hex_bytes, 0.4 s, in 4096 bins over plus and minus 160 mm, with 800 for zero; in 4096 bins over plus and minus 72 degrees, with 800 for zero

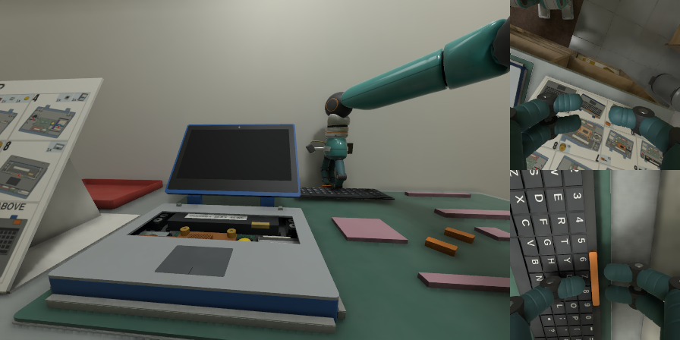R 235 144 500, 1 100 0, 8 0 100, 18, tips 0 -18 129, 12 17 131, -12 17 130. L -400 -85 84, -1 100 0, -97 -1 -25, 24, tips 0 22 129, 12 -20 131, -12 -20 130. Base. Camera 166, 0 18 98, 100 0 0

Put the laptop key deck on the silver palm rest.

8027FD820800800800DC3800800800800800800800800800800800800800800800CE9800800800800800800800800800800800800
